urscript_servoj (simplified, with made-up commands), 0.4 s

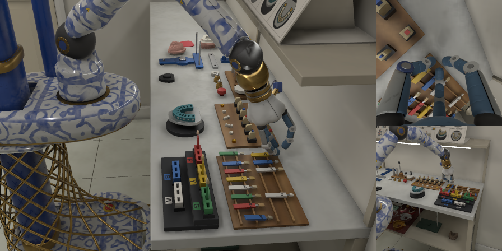R joints 33 41 -5 87 26 34 11, 579 -325 42, 39 -4 -92, 35 -92 19, 15, tips 0 -16 147, 13 7 147, -14 8 147. Torso joints 454. Base. Camera 285 -1126 596, 8 85 -52, 100 -8 0
servoj([0.5824, 0.7167, -0.0843, 1.5209, 0.4546, 0.6012, 0.1985])
rq_move(227)
set_thumb([0.000, -0.016, 0.147])
set_index([0.013, 0.007, 0.147])
set_middle([-0.014, 0.008, 0.147])
set_torso([0.454])
set_base([0.000, 0.000, 0.0000])

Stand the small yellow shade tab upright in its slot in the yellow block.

servoj([0.5782, 0.7181, -0.0893, 1.5261, 0.4500, 0.5954, 0.2003])
rq_move(228)
set_index([0.013, 0.008, 0.147])
set_middle([-0.013, 0.008, 0.147])
